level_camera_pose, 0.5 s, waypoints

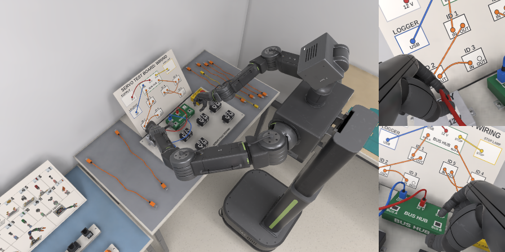R 27 1131 862, -32 93 -19, -67 -8 74, 18, tips 13 18 104, 13 61 105, 5 36 62, -8 33 55, -18 33 49. L -185 1198 773, 19 92 35, 75 10 -66, 2, tips 13 -28 104, 14 -48 106, 5 -38 53, -9 -36 47, -18 -35 43. Base. Camera 2067, -1 84 55, 100 2 0
R507783465468593481433492574018t500500500i500500500m500500500r500500500l500500500 L454799443519592535575510434002t500500500i500500500m500500500r500500500l500500500 B500500500

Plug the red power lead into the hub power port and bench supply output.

Rt499500500i501499500m500500499r500501499 L454803443519592535575509434000t502480492i504519492r501502501l501501501
